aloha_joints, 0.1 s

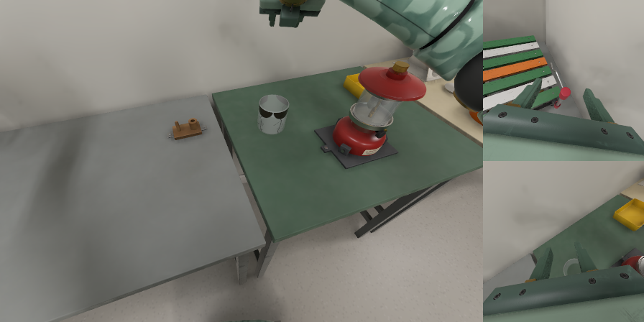R joints 109 21 -73 81 78 -105 -83, 724 -123 310, 78 -11 -62, -15 -99 -1, 43. L joints 125 57 -93 49 75 -100 -90, 603 712 337, 24 74 -63, 95 -30 0, 80. Torso joints 211. Base. Camera 200 -3 458, 63 -3 -78, -4 -100 0
[2.189, 1.003, -1.624, 0.864, 1.309, -1.742, -1.574, 0.73, 1.909, 0.359, -1.280, 1.419, 1.355, -1.839, -1.448, 0.39, 0.211, 0.000, 0.000, 0.000]

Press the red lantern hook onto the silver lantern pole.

[2.248, 1.102, -1.597, 1.114, 1.396, -1.972, -1.415, 0.73, 1.909, 0.359, -1.280, 1.420, 1.355, -1.838, -1.448, 0.39, 0.211, 0.000, 0.000, 0.000]
